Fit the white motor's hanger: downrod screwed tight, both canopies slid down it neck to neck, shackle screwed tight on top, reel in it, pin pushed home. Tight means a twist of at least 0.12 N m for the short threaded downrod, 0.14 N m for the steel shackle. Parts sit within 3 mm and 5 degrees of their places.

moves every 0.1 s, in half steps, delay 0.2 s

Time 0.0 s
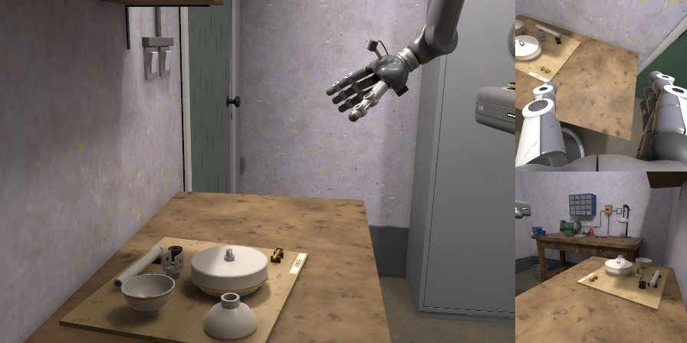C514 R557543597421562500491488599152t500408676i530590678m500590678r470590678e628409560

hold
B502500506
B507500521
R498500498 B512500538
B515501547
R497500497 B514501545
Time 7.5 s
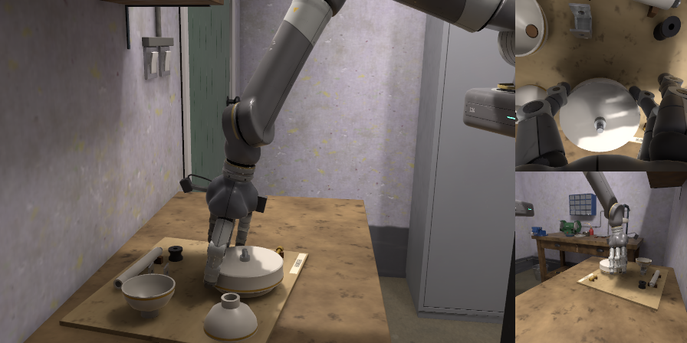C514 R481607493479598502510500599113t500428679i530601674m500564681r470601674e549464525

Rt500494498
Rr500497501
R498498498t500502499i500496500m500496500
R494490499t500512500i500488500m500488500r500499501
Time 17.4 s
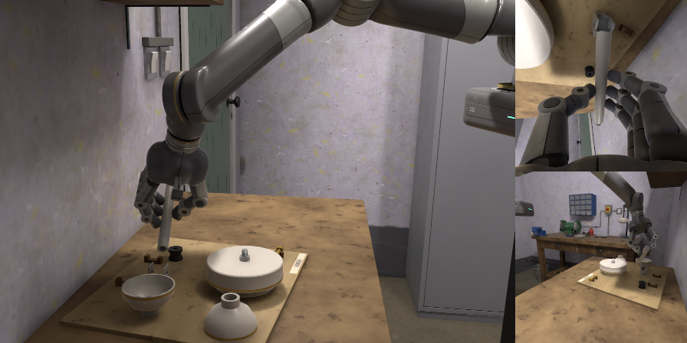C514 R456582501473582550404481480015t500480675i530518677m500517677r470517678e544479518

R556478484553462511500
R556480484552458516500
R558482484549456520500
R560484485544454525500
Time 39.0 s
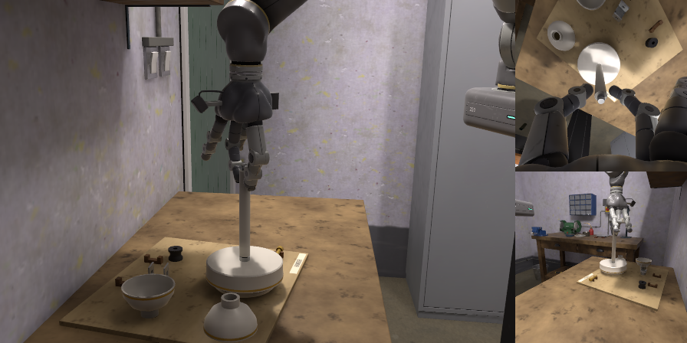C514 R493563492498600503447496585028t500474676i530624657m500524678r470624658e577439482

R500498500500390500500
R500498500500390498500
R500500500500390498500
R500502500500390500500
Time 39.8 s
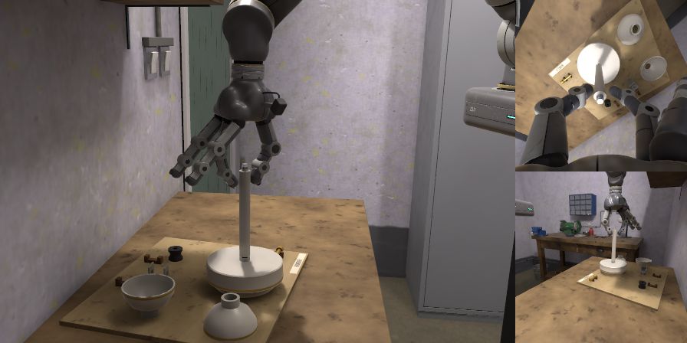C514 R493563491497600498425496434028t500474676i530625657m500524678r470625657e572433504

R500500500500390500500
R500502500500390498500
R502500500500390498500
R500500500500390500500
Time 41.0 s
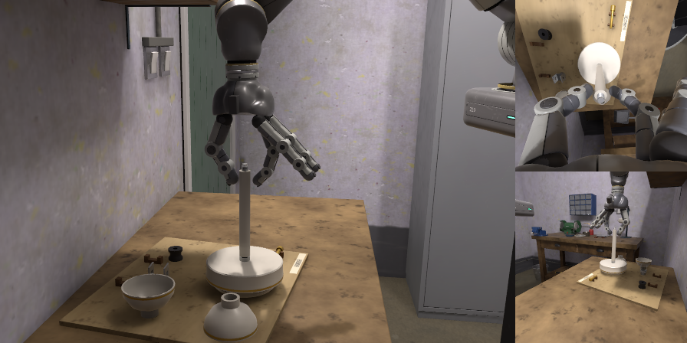C514 R493563491503600499597497476028t500474676i530625657m500525678r470625657e566436523

Rt500505500m500495500
hold
Rt500505500m500495500
Rt500501500m500495500
Rm500495500
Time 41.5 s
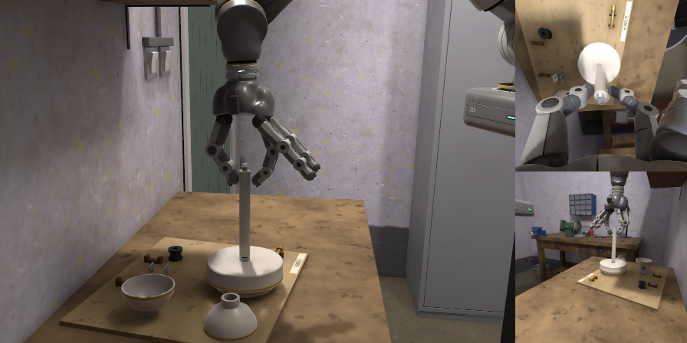C514 R493563491503600499597497477022t500476676i530625657m500521678r470625657e566436523

Rt500502499m500498499
R500500500500504500500t500511496i500497503m500487494r500496503
R500500500500520500500t500519492i500493506m500475488r500493506
R500500500500544500500t500524489i500493506m500467483r500492506
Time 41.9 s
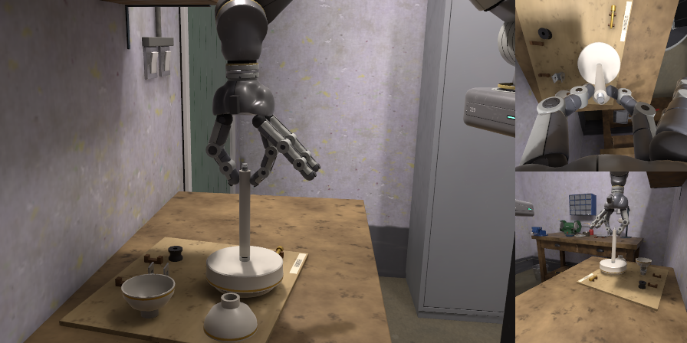C514 R493563491503600499597497476018t500477676i530624657m500518678r470624657e566436523

R500498500500574500500t500523490i500492506r500492506
R500498500500598500500i500492506m500468484r500492506
R500498500500608500500i500492506r500492505
R500498498500610500500i500492505r500492505
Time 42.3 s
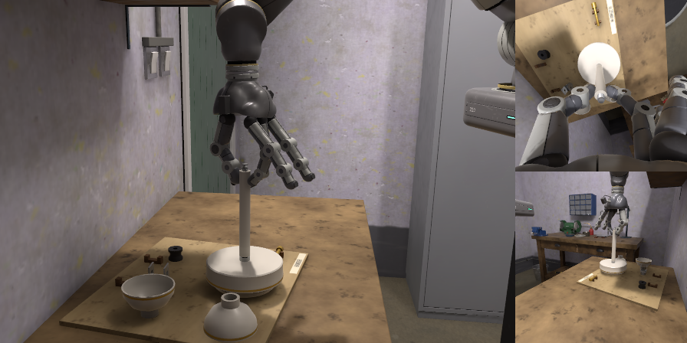C514 R493563491503600498578497437014t500479675i530616664m500517677r470615664e566436521

R500498498500610500500i500492505r500492505
R500498498500610500500i500493504r500492505
R500498498500610500500i500493504r500492505e515492456
R500498498500610500500i500494503r500492504
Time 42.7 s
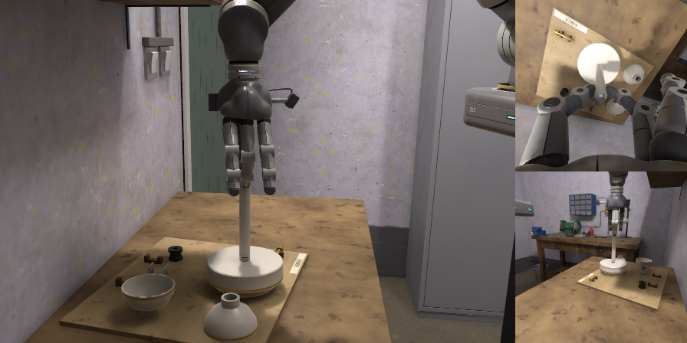C514 R493563491501600496503496400014t500479675i530606671m500517677r470605671e568434514

R500498498500610500500
R500498498500608502500i500496502r500496502
R500498498502610502500
R500498498500610500500i500497501
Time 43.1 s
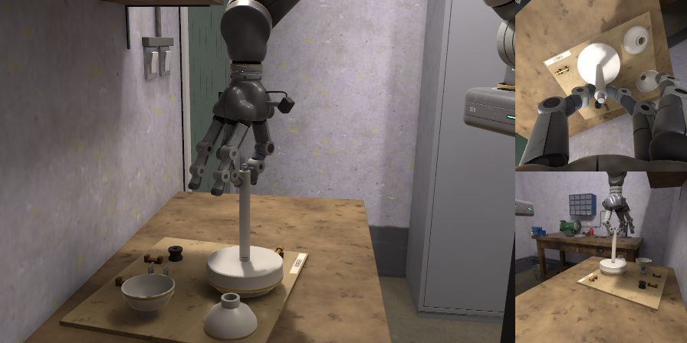C514 R493563491498600497427496432014t500479675i530599674m500517677r470597675e571433505

R498498498500610500500
R498498500500610500500i500498501r500499500
R500498498500610500500
R500498498500610500500e511522445
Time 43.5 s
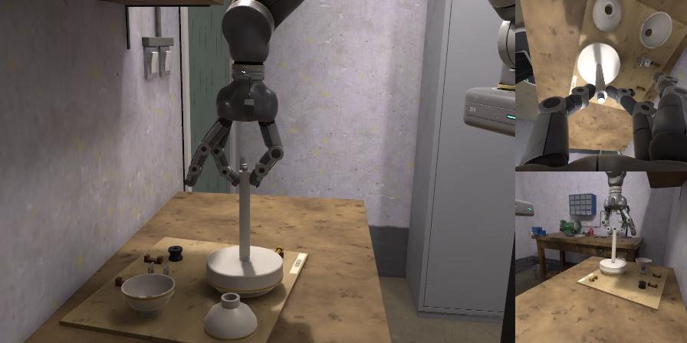C514 R493563492496600500401496511014t500479675i530596676m500517677r470595676e574434495

R498498500500610500500
R498498500502608500500
R498498500502610500500
R500498500500610500500
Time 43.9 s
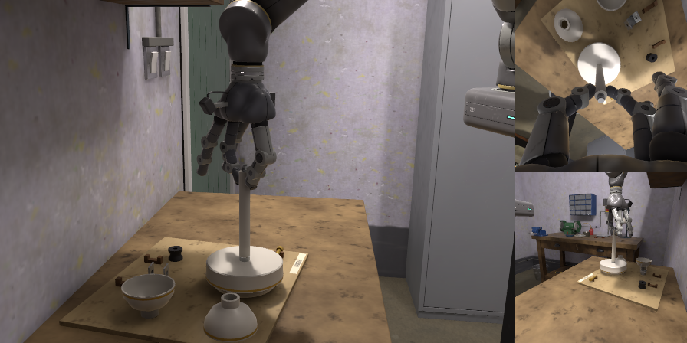C514 R493563492498600503443497582014t500479675i530595676m500517677r470594676e576438484

R500498500500610500500
R500498500500610500500
R500498500500610500500
R500498500500608500500
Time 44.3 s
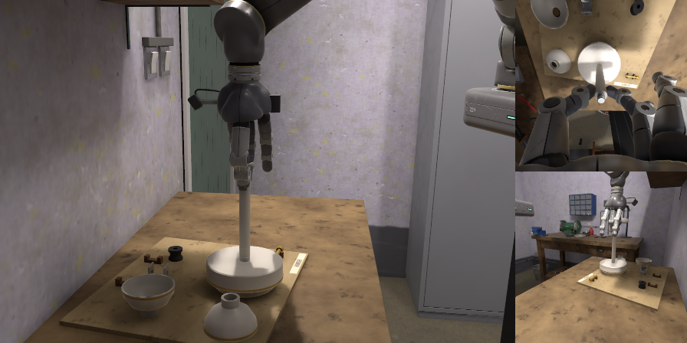C514 R493563492501600503525496597014t500479675i530595677m500517677r470594676e577445474

R500498500500604500500
R500498500500596500500
R500498500500576500500
R500498500500558500500e502528479
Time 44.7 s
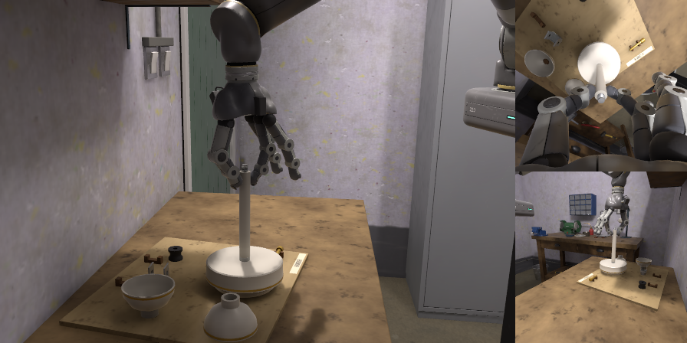C514 R493563491503600501588496548014t500480675i530595677m500517677r470594676e578453466

R500498500500550500500
R500498500500550500500
R500498500500550500500
R502498500500548500500
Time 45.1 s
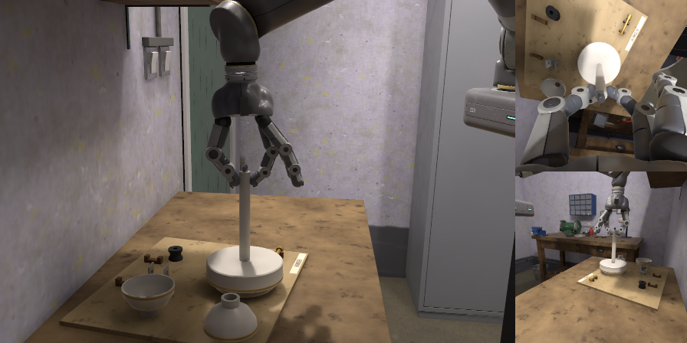C514 R493563491504600500600496504014t500480675i530595677m500517677r470594676e578460461

R502498500500542500500
R500498502500534500500
R501498504500520500500
R503498503
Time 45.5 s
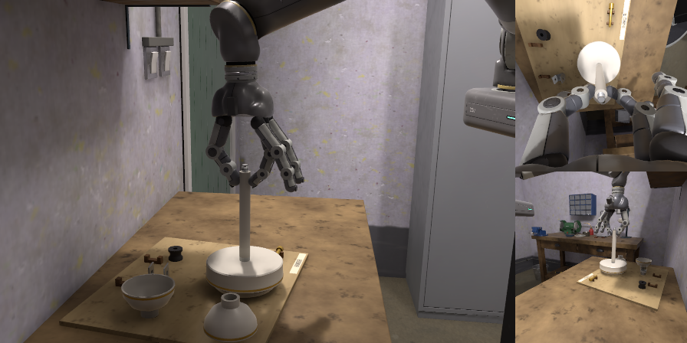C514 R493563491504600499595496470014t500479675i530595677m500517677r470594676e579463459

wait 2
R500500502
hold
R502498502
hold
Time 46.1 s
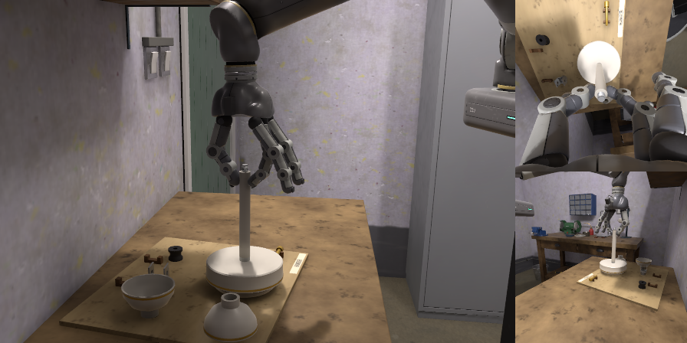C514 R493563491504600498594496465014t500480675i530595677m500517677r470594676e579465458

R500500500
hold
hold
hold
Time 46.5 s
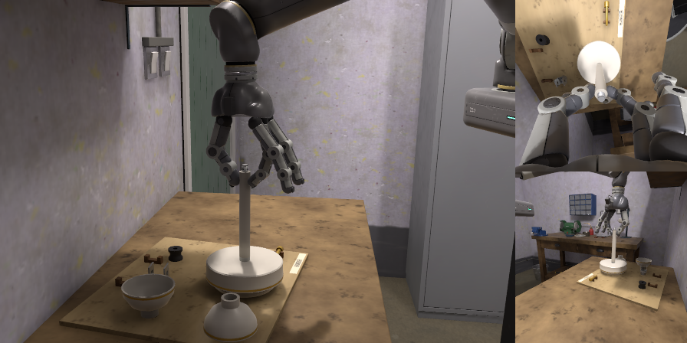C514 R493563491504600498594496465014t500480675i530595677m500517677r470594676e579465458

R503498503t500515494m500477489
Rt500504499m500493498
R503498503t500499500m500501500
Rt500498500m500502500
Rt500497500m500503500
Rt500497500i500502499m500505500r500502499
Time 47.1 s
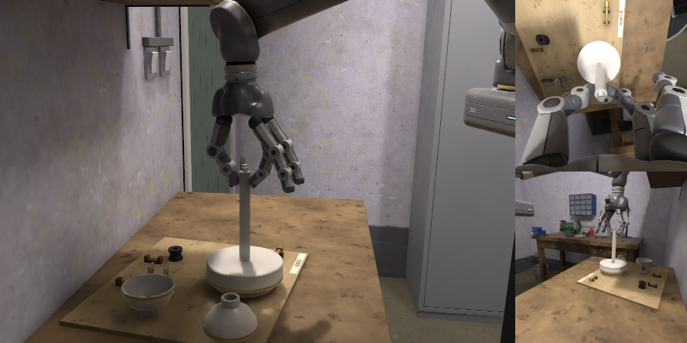C514 R493563491504600498594496465016t500478676i530595677m500518678r470594676e579464458

Rt500493500i500515491m500508500r500515492
Rt500495500i500520488m500506500r500517491
Rt500497500i500519488r500516490
R500498500t500497500i500514491m500504500r500515489
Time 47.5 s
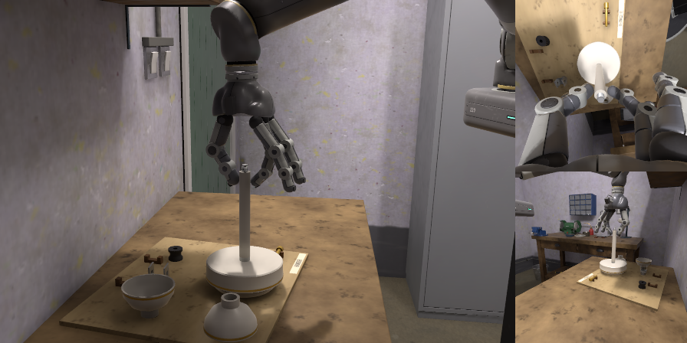C514 R493563491504600498594496465026t500474676i530599674m500523678r470599674e579464458

R500488500t500489500i500510492m500512500r500513490
R500474500t500481500i500507494m500519500
R502464498502498500500t500478500m500522500r500505496
R500460492506492501500
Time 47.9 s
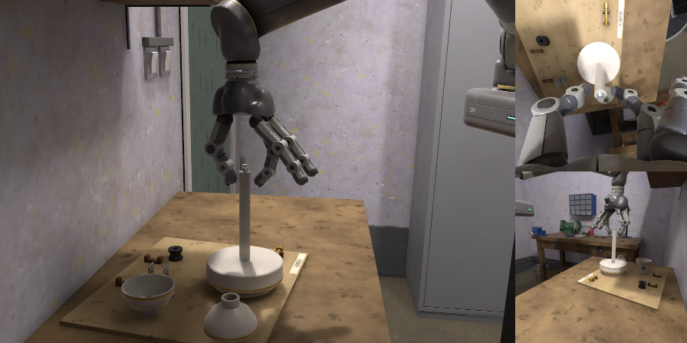C514 R493562491504600498594496465039t500468676i530620661m500530678r470619661e579464458

R499468474511480502500
R501486457518466500500
R504510444526452497500
R505530436531442493500
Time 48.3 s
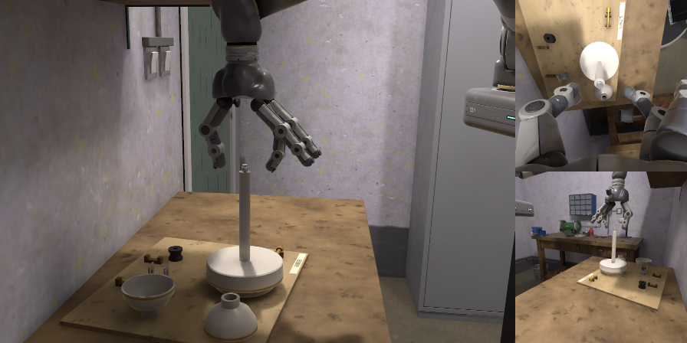C514 R493554489503600503596498472080t500448676i530624657m500551678r470624657e583460457

R506552433536438495500
R507568435538436496500
R506578431540436504500
R503584428537436513500
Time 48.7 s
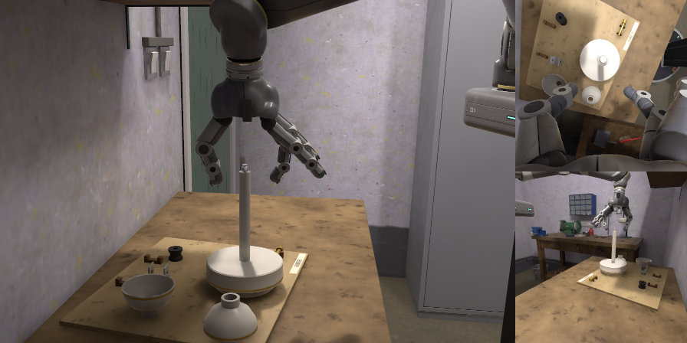C514 R494560476500597526599496514082t500446676i530624657m500552678r470624657e590468448

R501590428537440521500
R500594433535442529500
R500588441527448533500
R500572453519458533500
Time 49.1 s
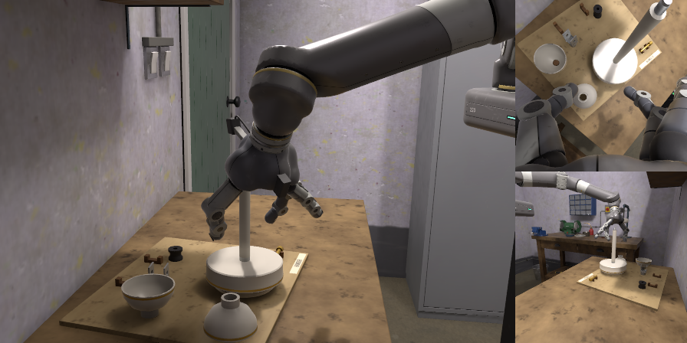C514 R494578461475584548582492556082t500446676i530624657m500552678r470624657e604488436

R500550471512472526500
R501530484506482517500
hold
R500504500501498504500
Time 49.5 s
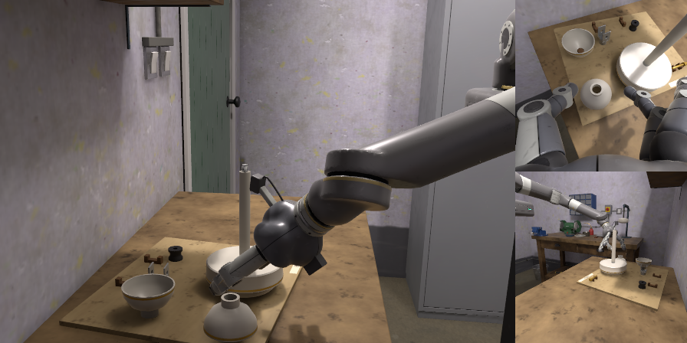C514 R494594450444567548562496579082t500446676i530624657m500552678r470624657e623510430

hold
R500500500
hold
hold
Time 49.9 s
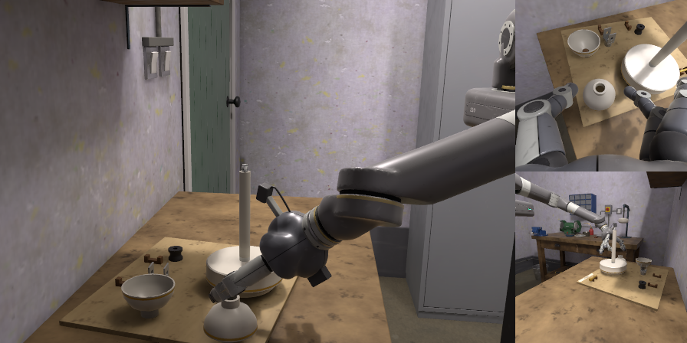C514 R494596449439564546559497581082t500446676i530624657m500552678r470624657e626514430

R497508505t500508500m500492500
R493516506t500512500m500488500
R490524508t500512500m500488500
R490528508t500512500m500488500
